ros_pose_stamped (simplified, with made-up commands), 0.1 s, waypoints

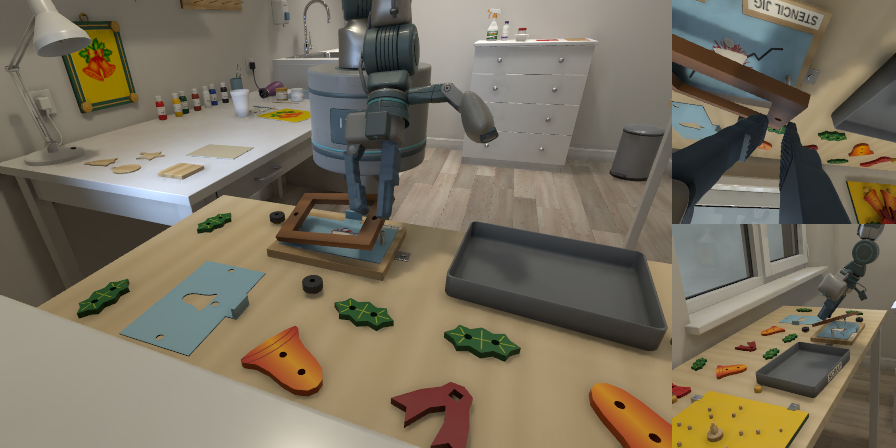R 619 131 93, 57 3 -82, 15 98 14, 21. Base. Camera 1124 206 340, -85 -24 -47, -26 97 -3
pose: {position: {x: 0.6191, y: 0.1311, z: 0.0932}, orientation: {x: 0.093, y: 0.950, z: 0.043, w: 0.294}}
gripper: {position: 0.0213}
base: {forward: 0.0000, left: 0.0000, turn_left: 0.000}

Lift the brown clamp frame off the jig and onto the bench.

pose: {position: {x: 0.6148, y: 0.1320, z: 0.0892}, orientation: {x: 0.085, y: 0.952, z: 0.038, w: 0.292}}
gripper: {position: 0.0350}
base: {forward: 0.0000, left: -0.0004, turn_left: -0.001}
